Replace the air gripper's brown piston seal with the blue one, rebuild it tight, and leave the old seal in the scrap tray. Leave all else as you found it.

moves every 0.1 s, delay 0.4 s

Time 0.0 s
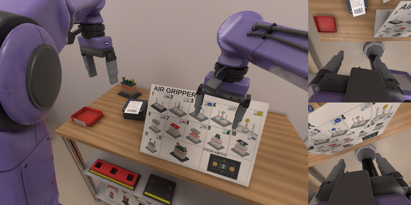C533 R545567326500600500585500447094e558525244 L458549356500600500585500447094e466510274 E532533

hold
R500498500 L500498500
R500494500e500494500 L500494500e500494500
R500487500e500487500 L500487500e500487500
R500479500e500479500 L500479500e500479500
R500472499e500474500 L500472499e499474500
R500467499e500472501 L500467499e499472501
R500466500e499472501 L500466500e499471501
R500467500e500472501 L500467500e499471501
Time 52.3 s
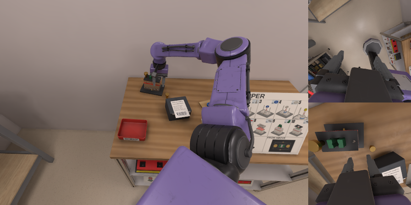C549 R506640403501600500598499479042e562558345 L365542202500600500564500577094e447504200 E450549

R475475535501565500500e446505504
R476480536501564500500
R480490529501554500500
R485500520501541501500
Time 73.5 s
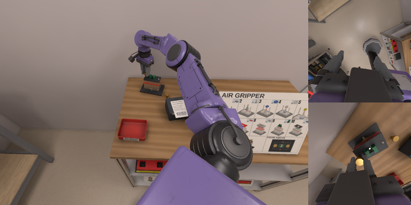C549 R488637423500600500584500446025e524563350 L365542202500600500564500577094e447504200 E450549

R499500501500416500500e504507502
R499500501500416500500
R499500501500415500500
R499500501500415500500
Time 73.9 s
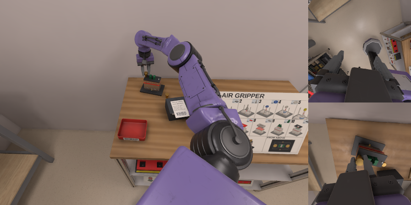C549 R488637423500600500595500532025e526564350 L365542202500600500564500577094e447504200 E450549

R499500501500420500500
R499500501500441500500
R498500500500465500500
hold
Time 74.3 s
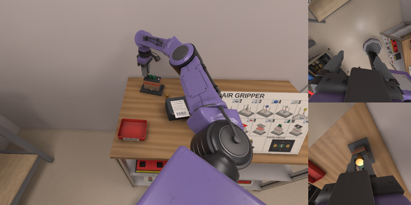C549 R488636423500600500534500594025e528566350 L365542202500600500564500577094e447504200 E450549

hold
hold
hold
R498500500500524500517
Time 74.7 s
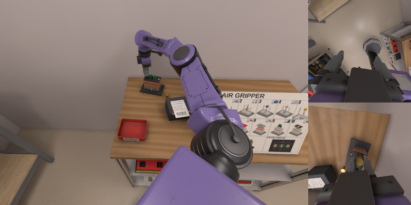C549 R488636423500600500475500597025e528567351 L365542202500600500564500577094e447504200 E450549

R498500500500549500500e498500500
R499500500500570500500
R500501500500579500500
R501500500500582500500
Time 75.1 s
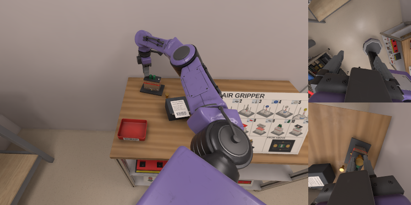C549 R488636423500600500473500596025e528567351 L365542202500600500564500577094e447504200 E450549

R501500500500583500500
R500499500500583500500
R500500500500584500500e497497499
R500499500500584500500
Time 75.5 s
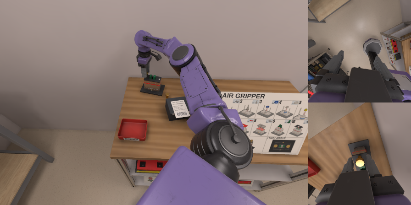C549 R488637423500600500541500591042e528567350 L365542202500600500564500577094e447504200 E450549

R500499500500584500500
R500499500500583500500
R500500500500583500500
R500500500500583500500
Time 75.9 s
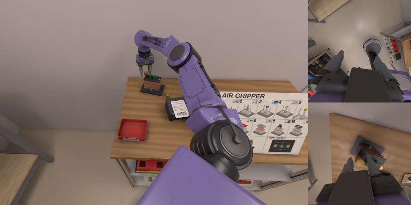C549 R488637423500600500597500525042e526565350 L365542202500600500564500577094e447503200 E450549

R500500500500584500500e496496498
R500499500500584500500
R500500500500575500474
R500500500500534500500
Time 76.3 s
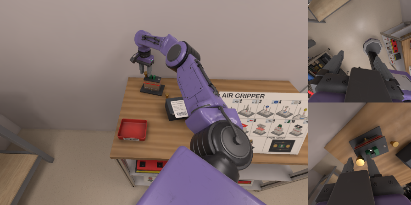C549 R488637423500600500580500440042e524564350 L365542202500600500564500577094e447504200 E450549

R500500500500485500500
R500500500500447500500e507504501
R500500500500427500500
R500500500500420500500
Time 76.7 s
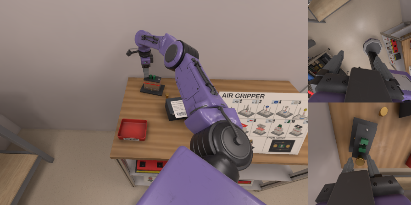C549 R488637423500600499507499400042e523563349 L365542202500600500564500577094e447504200 E450549

R500500501500418500500
R500500501500417500500
R500500501500417501500
R500500501500416501500
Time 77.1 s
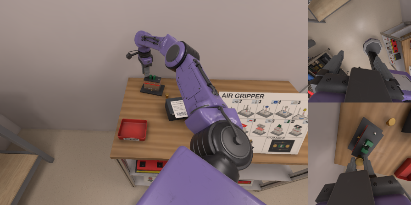C549 R488637423500600500553499415025e524564350 L365543202500600500564500577094e447504200 E450549

R500500502500416501500
R499500502500416500500e505508501
R499500502500417500500
R499500501500417500500
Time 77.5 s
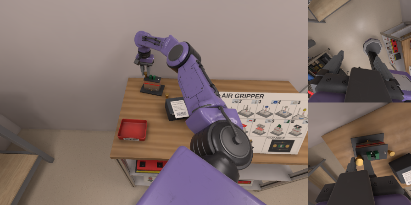C549 R488637423500600500599499488025e525565350 L365543202500600500564500577094e447504200 E450549

R499500501499417500500
R498500501499416500500
R498500501499424500500
R498500501500466501500
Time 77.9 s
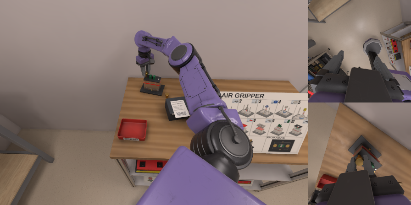C549 R488637423501600500571500570025e527566351 L365542202500600500564500577094e447503200 E450549

R498500500500514501517
R498500500500553501500e499498501
R499500500500573500500
R500500500500581500500
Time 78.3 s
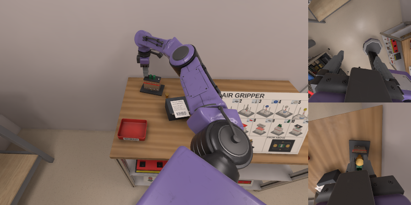C549 R488636423501600500494500600025e528567351 L365542202500600500564500577094e447504200 E450549

R500500499500583500500
R500499500500583500500
R500499500500583500500e497498499
R500500500500583500500
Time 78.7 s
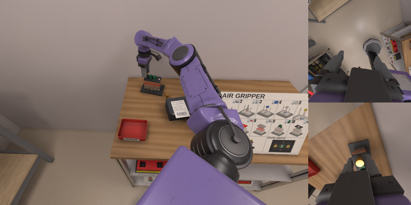C549 R488637423500600500542500591042e528567350 L365543202500600500564500577094e448504200 E450549

R500500500500584500500
R500500500500584500500
R500499500500584500500
R500499500500583500500
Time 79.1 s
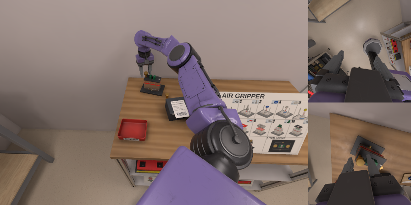C549 R488637423500600500597500525042e526565350 L365543202500600500564500577094e447503200 E450549

R500500500501583500500
R500500500501583500500
R501500500500575500474e497496499
R501500500500534500500
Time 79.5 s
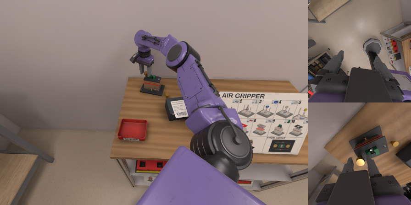C549 R488637423500600499580499440042e525564350 L365542202500600500564500577094e447504200 E450549

R500500500500486500500
R500500500500447500500
R500500500500427500500
R500500501500419500500e507507502
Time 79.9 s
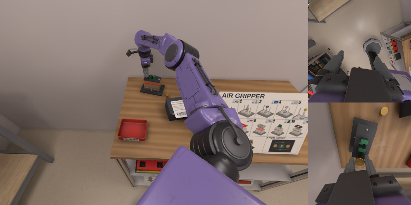C549 R488637423500600500507500400025e523562349 L365542202500600500564500577094e447504200 E450549

R500500501500417500500
R500500501500416500500
R500500501500416500500
R500500501500416500500
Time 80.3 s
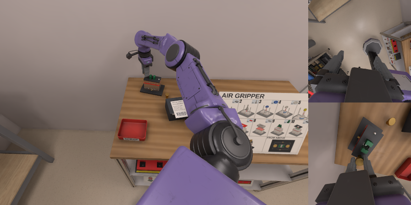C549 R488637423500600500553500415025e524563349 L365543202500600500564500577094e447504200 E450549

R500500501500416500500
R499500501500415500500
R499500501500415500500
R499500501500415500500e503507502
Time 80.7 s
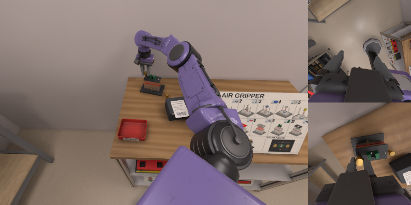C549 R488637423500600500599500487025e526564350 L365542202500600500564500577094e447504200 E450549

R499500501500416500500
R498500501500416500500
R498500501500416500500
R498500501500415500500
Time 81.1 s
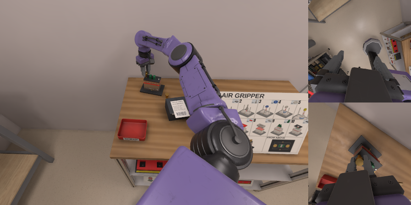C549 R488637423500600500572500570025e527565350 L365542202500600500564500577094e447504200 E450549

R499500500500420500500
R499499500500441500500
R499498500500465500500
R499497500
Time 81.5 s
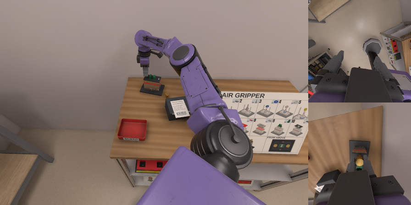C549 R488636423500600500490500600025e528567350 L365542202500600500564500577094e447504200 E450549

hold
R498498500500498501500
hold
hold
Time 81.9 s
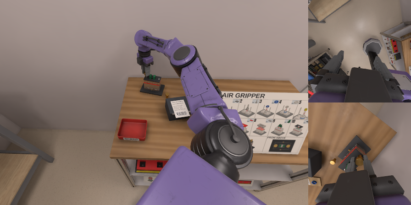C549 R488636423501600500435501576025e528567350 L365542202500600500564500577094e447503199 E450549

hold
R499494499e504500501
R499487499500503500500
R496482496500520500500
R491482493500539500500
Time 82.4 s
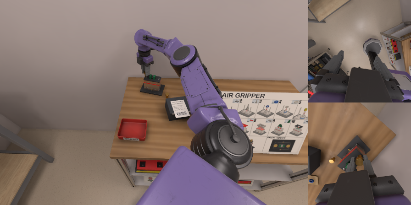C549 R488636423500600500433500574025e528567351 L365542202500600500564500577094e447503200 E450549

R486490489500554500500
R481500485500562500500
R479509484500565500500
R478514484499566500500e493497498
